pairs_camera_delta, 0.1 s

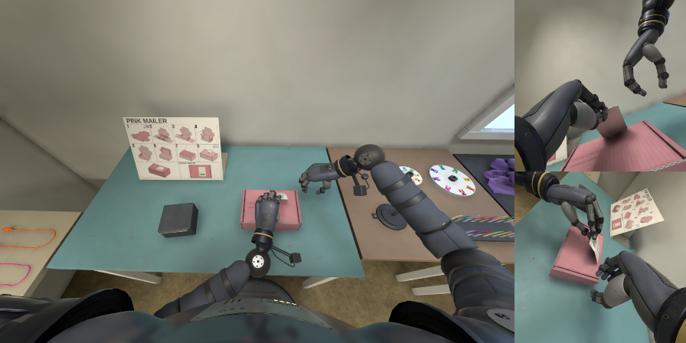R 204 70 636, 0 62 79, -96 -22 17, 30, tips 15 25 124, 21 69 125, 4 69 125, -12 70 122, -27 72 109. L 73 97 620, 31 -32 90, 3 94 33, 0, tips 15 -39 124, 22 -50 126, 4 -51 124, -13 -46 121, -28 -49 109. Base. Head 2 52. Camera 1509, 0 -62 -79

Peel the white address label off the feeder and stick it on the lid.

R: position x=-12 y=+0 z=+2 rotation rx=-0.3 ry=-0.5 rz=-0.6 grip=+1 thumb thumb_x=+0 thumb_y=+0 thumb_z=+0 index index_x=+0 index_y=+1 index_z=+0 middle middle_x=+0 middle_y=+0 middle_z=+0 ring ring_x=+0 ring_y=-1 ring_z=+0 little little_x=+0 little_y=+0 little_z=+0 | L: position x=-1 y=+15 z=+4 rotation rx=-0.1 ry=+0.1 rz=+0.2 thumb thumb_x=+1 thumb_y=-9 thumb_z=-3 index index_x=-1 index_y=+7 index_z=-2 middle middle_x=+1 middle_y=+4 middle_z=-2 ring ring_x=+0 ring_y=+0 ring_z=+0 little little_x=+0 little_y=+0 little_z=+0 | base forward=+0 left=+0 turn_left=+0.0 | head pan=-0.1 tilt=+0.0
